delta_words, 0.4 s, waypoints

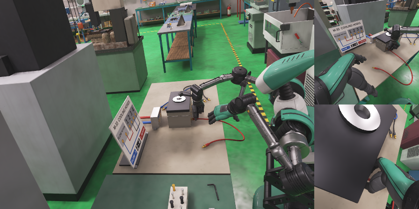R 139 829 1367, -10 94 -33, 18 34 92, 20, tips 14 28 123, 23 64 126, 5 63 125, -10 43 56, -22 42 51. L 234 617 982, 21 86 46, 91 0 -42, 96, tips 15 12 123, 21 -106 124, 4 -106 125, -13 -107 122, -28 -104 102. Base. Camera 880, -7 45 89, 99 14 0

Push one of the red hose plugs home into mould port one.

R right 12 near 2 ccw 2 tipleft 1 close 1t501501501i500501499m501501500r500497507l501497505 L right 1 B500500500
